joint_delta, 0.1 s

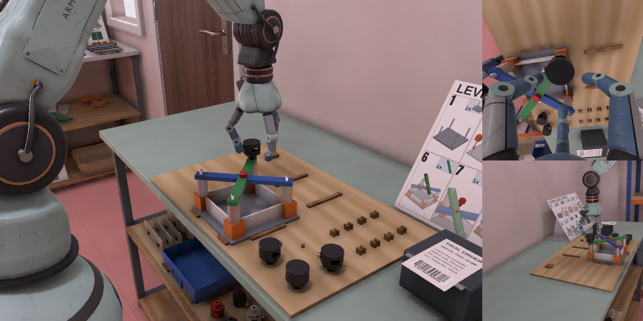R joints 4 20 106 1 44 51, 452 -32 140, 0 0 -100, 56 -83 0, 69, tips 0 -43 147, 37 21 146, -37 21 147. Torso joints 244. Base. Camera -223 -582 517, 67 60 -42, 66 -75 -3

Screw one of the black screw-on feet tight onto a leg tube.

R481505490495504268492t500505500i496498500m504497500 B500500500
